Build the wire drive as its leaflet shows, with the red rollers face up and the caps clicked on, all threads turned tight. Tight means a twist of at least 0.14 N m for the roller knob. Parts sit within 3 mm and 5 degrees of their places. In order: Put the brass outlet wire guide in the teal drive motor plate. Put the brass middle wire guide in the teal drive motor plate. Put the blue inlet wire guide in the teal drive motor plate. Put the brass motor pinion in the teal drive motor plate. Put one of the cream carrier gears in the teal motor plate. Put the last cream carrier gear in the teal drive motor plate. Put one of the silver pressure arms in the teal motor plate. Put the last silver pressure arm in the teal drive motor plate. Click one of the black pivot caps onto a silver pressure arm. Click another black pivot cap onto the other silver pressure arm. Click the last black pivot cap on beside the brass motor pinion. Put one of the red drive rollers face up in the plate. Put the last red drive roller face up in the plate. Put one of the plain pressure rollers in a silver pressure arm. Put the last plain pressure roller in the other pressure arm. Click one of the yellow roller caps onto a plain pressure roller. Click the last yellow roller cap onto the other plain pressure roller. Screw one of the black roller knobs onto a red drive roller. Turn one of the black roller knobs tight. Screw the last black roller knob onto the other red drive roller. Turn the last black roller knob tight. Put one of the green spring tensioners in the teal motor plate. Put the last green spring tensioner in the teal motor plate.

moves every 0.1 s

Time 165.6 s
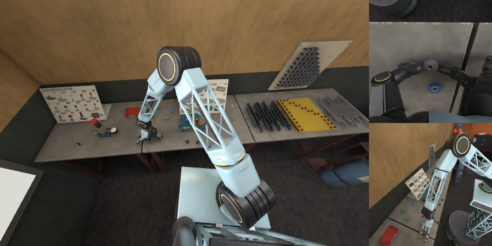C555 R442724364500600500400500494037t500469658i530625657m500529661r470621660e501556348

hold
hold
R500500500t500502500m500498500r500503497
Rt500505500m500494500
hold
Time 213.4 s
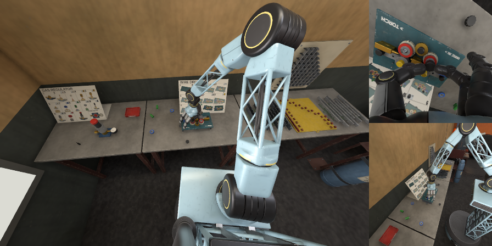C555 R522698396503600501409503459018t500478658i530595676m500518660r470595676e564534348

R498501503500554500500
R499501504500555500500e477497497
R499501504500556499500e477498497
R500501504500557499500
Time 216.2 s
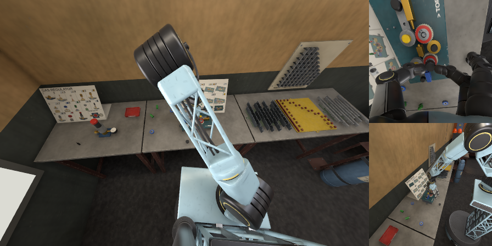C555 R522698396500600502484502401017t500478658i530595676m500519661r470595676e493540327

hold
R500500501501498500500t500509494m500486493
R500500501501497500500t500504498m500494498
R500499501500493500500t500499500m500500501
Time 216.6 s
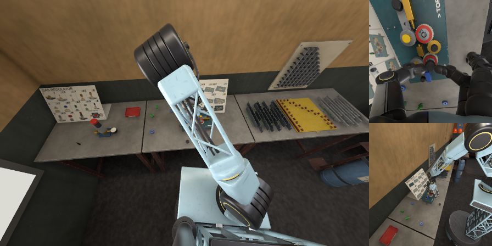C555 R522698396500600503486503401018t500478658i530595676m500519661r470595676e493539327

R500500501500487500500m500501500
R501500501500477500500t500498500
R502500500500466500500t500498500m500501499
R501500500500457500500t500496500m500503499
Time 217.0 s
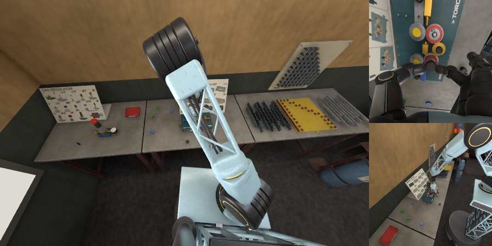C555 R522698396499600503524503403021t500477658i530595676m500520661r470595676e499537328

R501500500500452500500t500495500i500508496m500506499r500508496
R501500501500449500500t500496500i500517491m500505500r500517491
R501500500500448500500t500498500i500517490r500517490
R501500501500448501500i500516489r500516489
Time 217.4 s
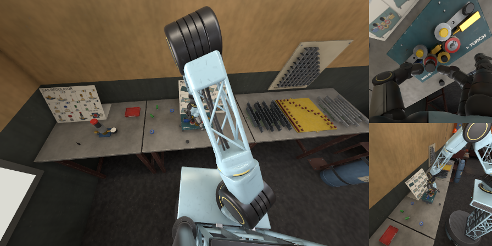C555 R522698397498600502584503445030t500473658i530611667m500525660r470611667e511533332

R501500501499447501500i500514490m500499500r500514490
R501499501500445500500r500510492
R500499501500444500500i500506495r500506495
R500499501500443501500i500502498
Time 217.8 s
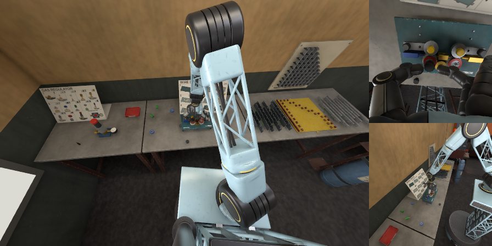C555 R523698397498600500597502523029t500472658i530623659m500525660r470621660e522531336

R500500501499442501500i500502498r500505496
R500500501499440500500i500504496
R499500500500440500500r500503497
R498500501500440501500
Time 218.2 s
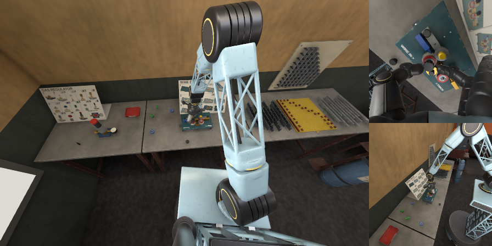C555 R523698397499600498545502589029t500472658i530622659m500525660r470625657e533530340

R499500501500440501500i500504496
R499500500500440500500i500503497
R498500499500440500500
R498500499499440500500
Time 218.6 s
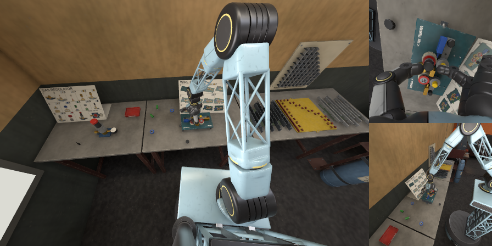C555 R522698398502600498459503591029t500472658i530621660m500525660r470625657e543531343

R500500500499440500500
R500500499500440501500
R499500498500441501500i500503497
R500500498500443500500
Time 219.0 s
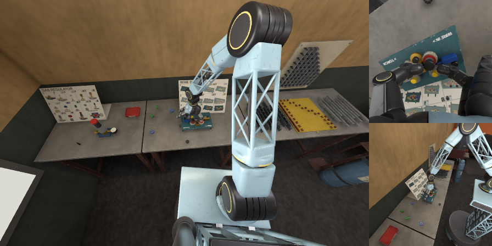C555 R521698397503600499404503526029t500472658i530621661m500525660r470625657e553532345

R500500499500444500500
R500500499500445500500i500503497
R501500499500446501500
R501500498500447501500
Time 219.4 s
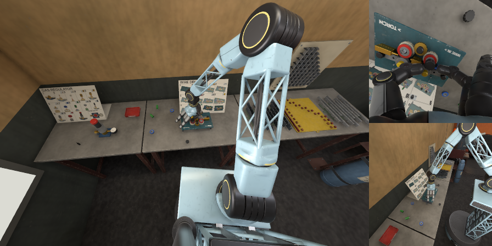C555 R522698397503600501414503449029t500472658i530619662m500525660r470625657e563534347

R501500498500448500500i500503497
R501500499500449500500
R500500500500450500500i500503497
R501500500500452501500i500507494
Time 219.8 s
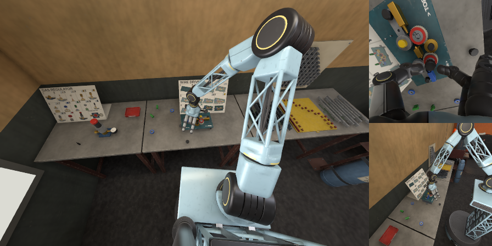C555 R522698396501600503472503404029t500472658i530617663m500525660r470625657e574537349

R501500499500453501500
R501500499500454501500i500508493
R501500500500455500500i500503497
R501500500500456500500
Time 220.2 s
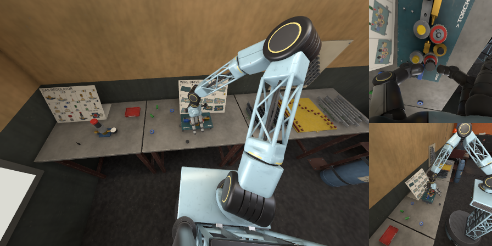C555 R522698396499600503538503408029t500472658i530625657m500525660r470625657e586543351

R501500500500460501500e526516505
R501500500500467501500
R501500501500479500500
hold
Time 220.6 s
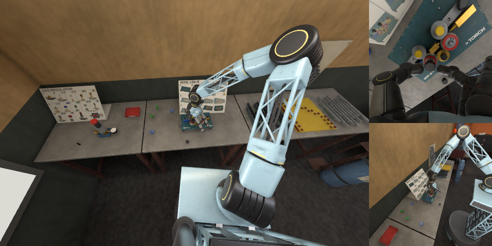C555 R522698396498600502571503430029t500472658i530625657m500525660r470625657e594548353

R499500500500499500500
hold
Rt500501500m500499500
R500501500499500499500t500504500m500495500
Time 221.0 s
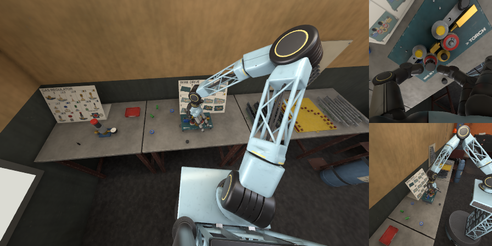C555 R522698397498600502572503431028t500473658i530625657m500524660r470625657e594548353

R499501499498500498500t500505500m500495500
Rm500495500
R499501500t500504500m500495500
Rt500503500m500495500
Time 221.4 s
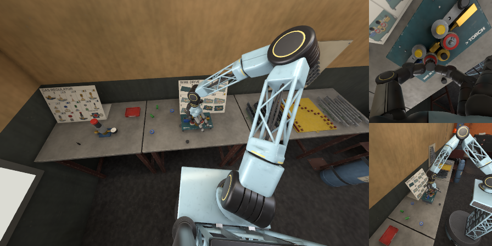C555 R522699396500600500572500431018t500477658i530625657m500519661r470625657e593549354

Rt500503500m500500499
Rt500501498i500499501m500495497r500499501
Rt500505497i500493506m500488494r500493506
R501500500500507500500t500508495m500482491
R500500500500516500500t500509494i500492506m500482490r500492506
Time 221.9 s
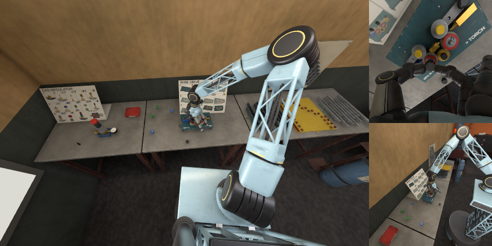C555 R522699396500600500571500430018t500478658i530621660m500519660r470621660e593549354

R500500500500529500500t500511494i500492506m500481490r500492506
R499500500500540500500i500492506r500492506
R499500500499542499500i500492505r500492505e481489497
R499500500499532499500i500492505r500492505
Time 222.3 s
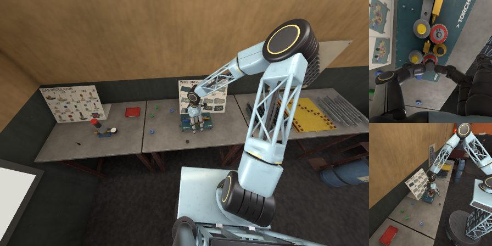C555 R522699396500600500526500403018t500478658i530610668m500519661r470611668e586544353

R500500500500521500500i500492505r500492505
R500500500500516500500i500492505r500492505
R500500500500516500500i500492505r500492505
R499500500500516500500
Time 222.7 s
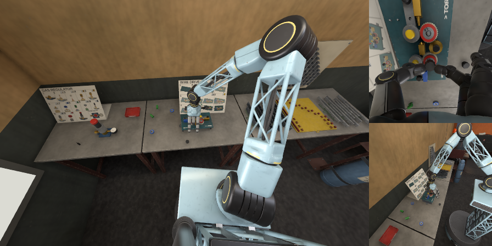C555 R522699396500600500501500400018t500478658i530602673m500519661r470602673e582542352

R499500500500515500500
R499500500500517500500
R499500500500529500500
R499500500500542499500
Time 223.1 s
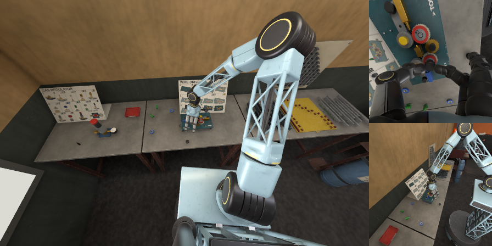C555 R522699396500600500468500405018t500477658i530598676m500518661r470598676e577539350

R499500501499550499500
R499501501499552500500
R499500501500547500500
R499500501500533500500
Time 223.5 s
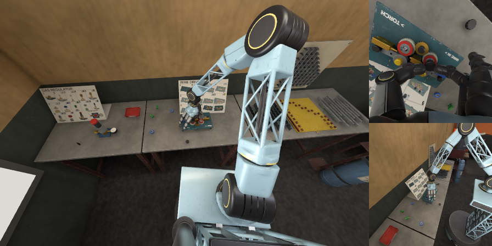C555 R522699397500600500413500450018t500477658i530598676m500518661r470598676e567535348

R499500501500522500500
R499500501500518500500
R499501501500518500500
R499501501500517500500
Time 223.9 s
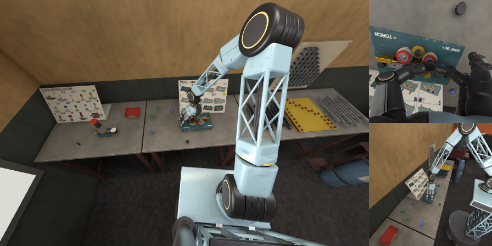C555 R522699397500600500402500479018t500477658i530598676m500518661r470598676e562533347

R499501501500519500500
R499501501500531500500
R499501501500546500500
R499501501500555500500
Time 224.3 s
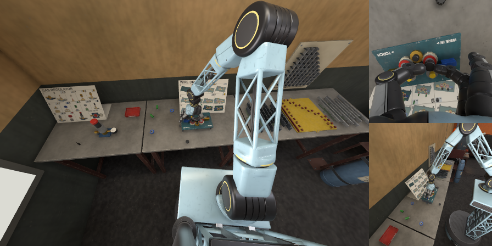C555 R522699397500600500403500524018t500477658i530598676m500518661r470598676e555532345

R499501502500558500500
R500501502500558499500
R500501502500558499500
R500501501500559500500
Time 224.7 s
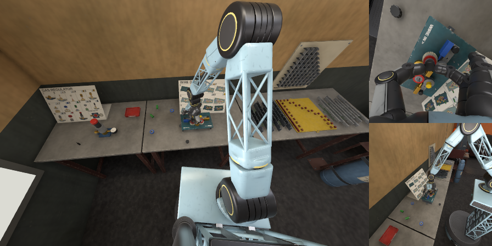C555 R522699397500600500454500589018t500477658i530598676m500518661r470598676e543530342

R500501501500559500500
R500501501500559500500
R500501501500559499500
R500501501501558499500
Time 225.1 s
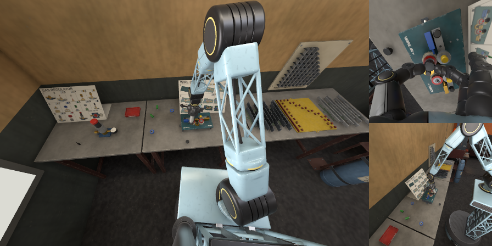C555 R522699397500600499538501593018t500477658i530598676m500518661r470598676e532530340

R500501501501558499500
R500501501500559500500
R500501501500559500500e474504494
R500501501500558499500
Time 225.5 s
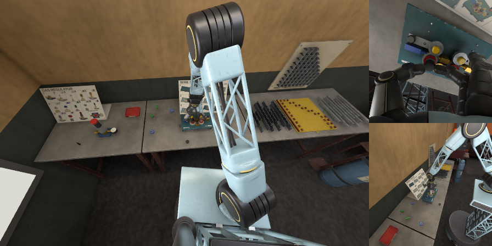C555 R522699396499600500595501532018t500477658i530598676m500518661r470598676e521531336

R500501501500556499500
R500501501500555499500
R500501501500554499500
R500501501500554499500
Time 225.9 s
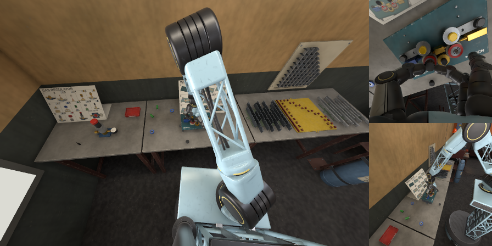C555 R522699396500600500589500454018t500477658i530598676m500518661r470598676e509534333

R500501501500553500500
R500501501500553500500
R500501502500552499500
R500501502500550499500
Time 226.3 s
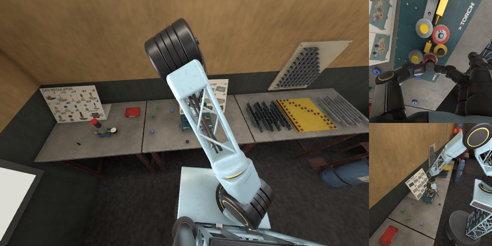C555 R522699396500600500531500405018t500477658i530598676m500518661r470598676e497539329

R500501501500541500500
R500501501500531500500
R500501501500517500500
hold
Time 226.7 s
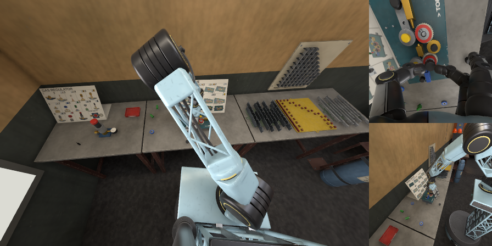C555 R522699396500600500484500401018t500478658i530598676m500518661r470598676e491542327

hold
R501500501t500508496i500501499m500485493
R501500501500497500500t500503499i500500499m500495498
R501500501500493500500t500499500i500500501m500501500
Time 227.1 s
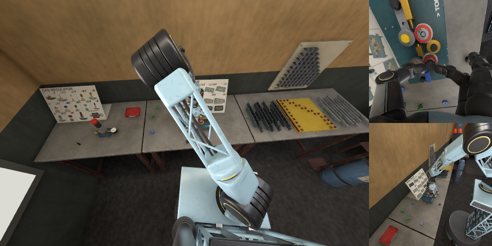C555 R522699396500600500485500401018t500478659i530598675m500519661r470598676e491542327

R501500501500488500500i500500501
R501500501500478500500t500498500m500501500
R501500500499468500500t500498500i500502499m500501500
R501500499499459500500t500496500i500502499m500503500
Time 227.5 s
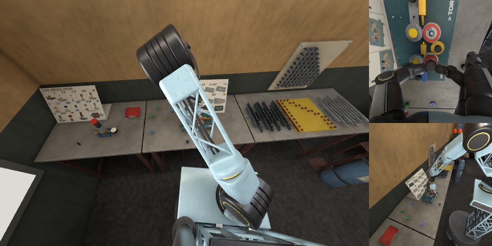C555 R522699396500600500515500401021t500476658i530596677m500520661r470598676e495540329

R501500500500453500500t500495500i500515491m500506499r500509495
R501500500500450500500t500497500i500511493m500505499r500515491
R502500500500448500500i500517488r500519487
R501500501500447501500i500510492r500517488
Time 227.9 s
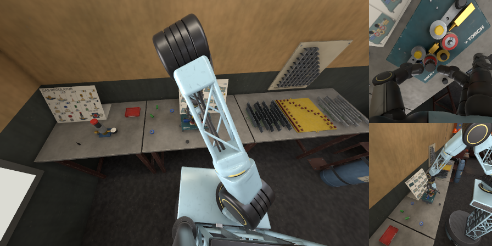C555 R522699396501600500576500435029t500473658i530610669m500525660r470611668e505535332

R501500501500447501500i500509493m500499500r500512491
R500499501500446500500i500509492m500499500r500507494
R500499500500444500500i500508493r500503497
R500500500500443501500r500502498
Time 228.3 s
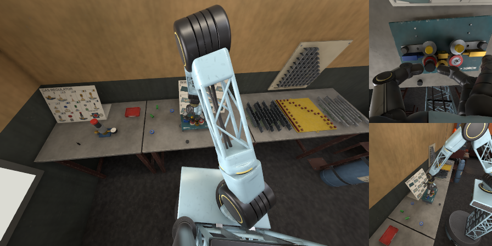C555 R522699397501600500600499510029t500472658i530622659m500525660r470621660e517532335

R500500501500443501500i500503498r500505496
R500500501500443500500
R499500500500443500500r500502498
R499500500499443500500
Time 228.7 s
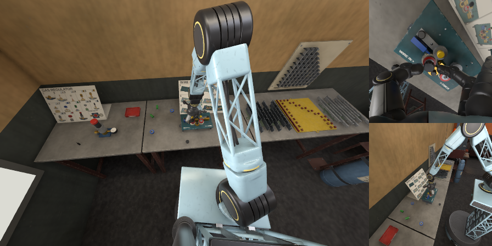C555 R522699397500600501559499581029t500472658i530625657m500525660r470625657e529530339

R500499500499444501500
R499499500500444501500
R499500500500443501500
R499500499500443500500
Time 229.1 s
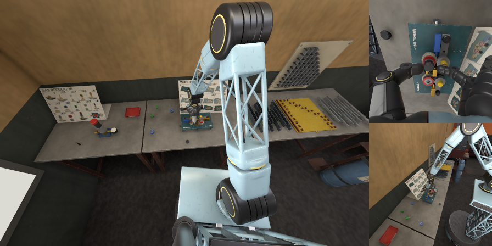C555 R522699397500600500479500598029t500472658i530625657m500525660r470624657e540530342

R500500499500443500500
R499500499500443500500
R500500499499444500500
R500500499499444501500
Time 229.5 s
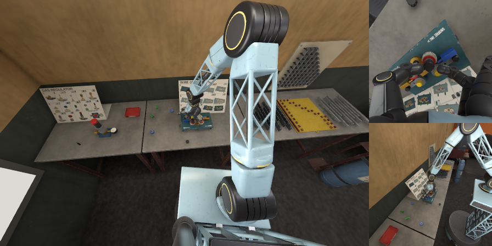C555 R521699397501600500413500550029t500472658i530625657m500525660r470624657e551531344

R500500499500443501500
R500500499500443501500
R500500499500445500500
R501501499500446500500
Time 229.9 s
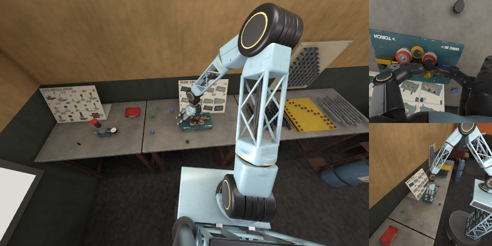C555 R521699397500600500405500470029t500472658i530625657m500525660r470624657e563534348

R501500499500447501500
R501500499500450501500
R500500500500460500500
R500500500500471500500
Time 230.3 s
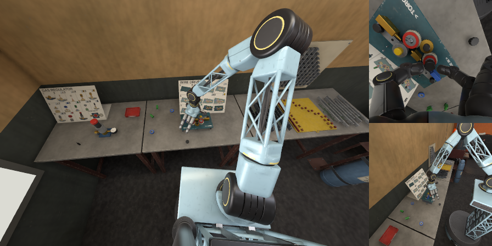C555 R522699396500600500447500415029t500472658i530625657m500525660r470624657e574538350

R499500500500485500500
hold
R500500500
hold
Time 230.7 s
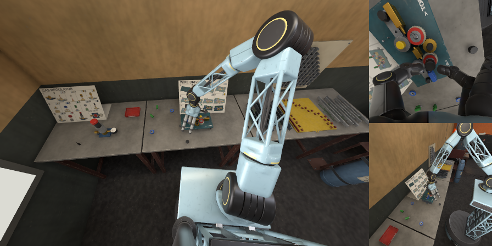C555 R522699396500600500460500409029t500472658i530625657m500525660r470624657e576539351

Rt500502500m500498500
R501500499t500505500m500495500
R501501499m500495500
Rt500504500m500495500
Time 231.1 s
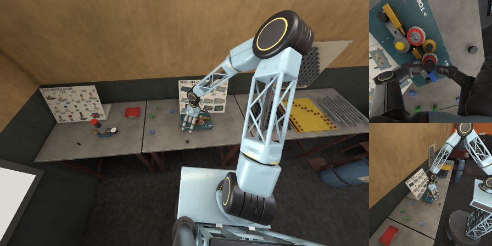C555 R522699396500600500459500409022t500476658i530625657m500521660r470624657e576539350

Rt500503500m500495500
Rt500503500m500495500
Rt500501498m500496498
Rt500506495i500496503m500488493r500495504
R500501500500502500500t500511493i500493506m500481488r500493506
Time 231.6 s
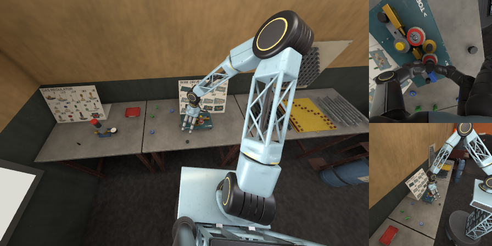C555 R522699396500600500459500409018t500477658i530623658m500518660r470623658e576539351

R500500501500510500500t500512493i500493506m500480488r500492506
R500500501500522500500t500514493i500492506m500478488r500492506
R500500501500536500500i500492506r500492506
R500500501500547500500i500492506r500492505
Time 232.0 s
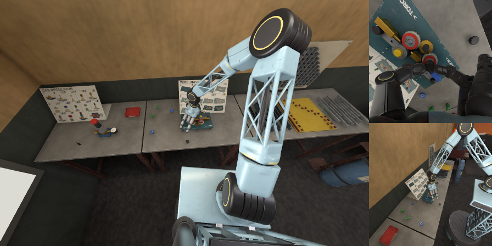C555 R522699396500600500434500425018t500477658i530614666m500518661r470613666e572537350

R500500501500553500500i500492505r500492505
R500500501500554500500i500493505m500478487r500492505
R500500502500555500500r500492505
R500500502500556500500i500496502r500492505
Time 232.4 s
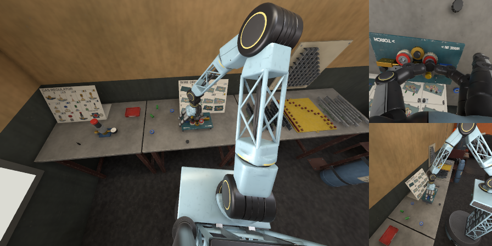C555 R522699396500600500400500494018t500477658i530606671m500518661r470603672e560533347

R500500502500557499500i500501499r500493503
R501500502500558499500
R501500502500558500500i500498501r500497501
R502500502500559500500
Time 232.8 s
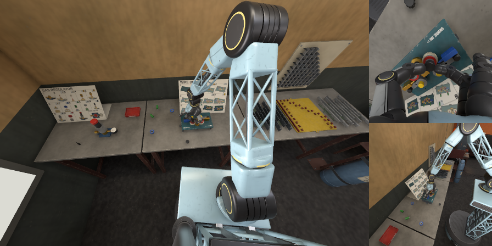C555 R522699397500600500429500571018t500477659i530606671m500518661r470596675e548531344

R502500502500560500500
R502500502500560499500
R502500501500560499500i500498501r500499501
R502500501500560500500
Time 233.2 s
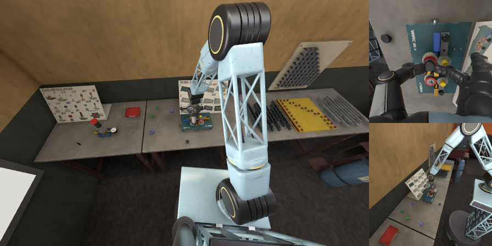C555 R522699397500600499509501600018t500477659i530602674m500518661r470596676e536530341

R502501501501560500500
R502501501500560499500i500498501r500499500
R502500500500560499500
R502501500500559499500
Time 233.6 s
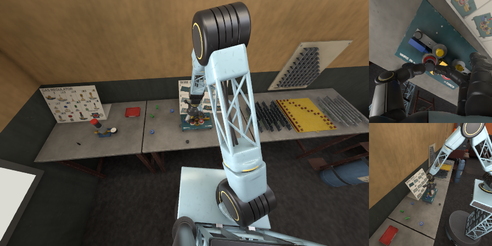C555 R523699397499600499583501556017t500477659i530600674m500517661r470594677e525531338

R502500500500553499500
R501500500500542499500
R501500501500532499500
R501500501500528499500
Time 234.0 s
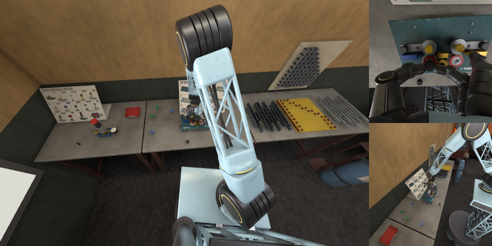C555 R523699396499600500600501495017t500477659i530600675m500517661r470594676e516533335

R501500501500528499500
R501500500500529499500
R501500499500529500500
R500501499500528500500
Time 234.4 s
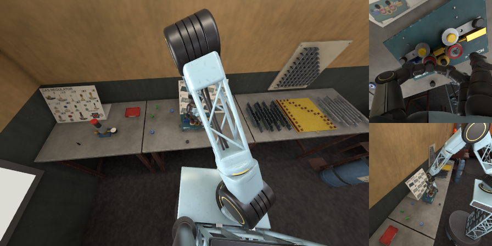C555 R523699397500600500589500455017t500477659i530600675m500517661r470594676e510534333

R500501499500528500500
R500500499500529499500
R499500499500526499500
R499501499500519500500
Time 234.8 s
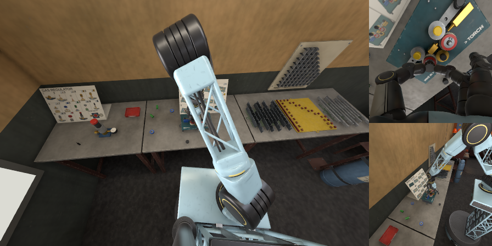C555 R523699396500600500565500424017t500477659i530600675m500517661r470594676e503536331

R500501500500513500500
R500501500500510500500
R500500500500499500500
hold
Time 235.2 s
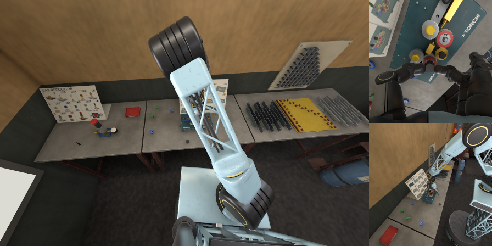C555 R523699396500600500556500417017t500477659i530600675m500518661r470594676e502537331

hold
hold
hold
R500500500500501500500
